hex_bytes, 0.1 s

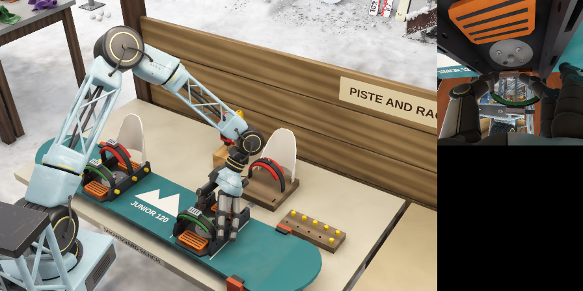R -108 1128 1208, -51 78 -35, 58 1 -82, 38, tips 0 -34 176, 30 104 172, 0 28 178, -30 109 169. Base. Camera 1239, -4 58 81, 100 6 0

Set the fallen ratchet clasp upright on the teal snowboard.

800800800800800800D9380080080080080080080080080080080D7F9800800800
